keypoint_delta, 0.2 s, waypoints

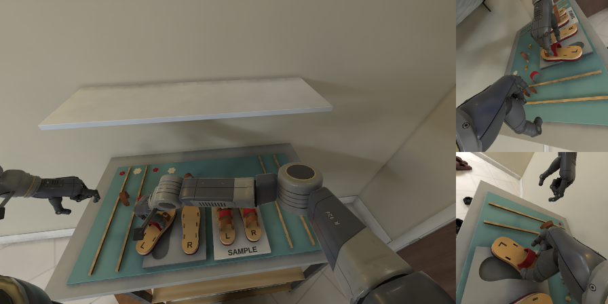R -248 575 276, 1 100 0, -94 1 35, 37, tips 15 11 125, 15 83 126, 7 43 74, -10 41 66, -21 39 60. L -477 530 307, 0 100 0, -85 0 -53, 41, tips 15 -9 116, 15 -85 117, 6 -43 74, -10 -40 66, -21 -39 60. Base. Camera 669, 0 68 73, 100 0 0

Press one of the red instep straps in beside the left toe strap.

R500513500494500502506500498t500504500i500495500m500500500r500500500l500500500 L500500500496500498504500502t500500500i500500500m500500500r500500500l501500499 B500500500
